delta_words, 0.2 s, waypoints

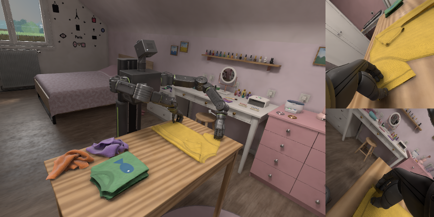R 146 573 1180, 0 100 0, 75 0 67, 25, tips 13 18 105, 18 55 106, 4 57 105, -11 57 102, -24 59 92. L 401 573 997, 0 100 0, 28 0 96, 24, tips 13 -20 104, 18 -57 106, 3 -57 105, -10 -56 102, -23 -60 92. Base. Camera 1387, 3 37 93, 100 -8 0

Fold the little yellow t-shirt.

R left 1 down 2 near 1 tipaway 0 close 10t500506499i500493499m500495500r500495500l500495500 L down 2 near 2 tipaway 0 close 8t500496500i500506500m500505500r500505500l500505500 B500500500
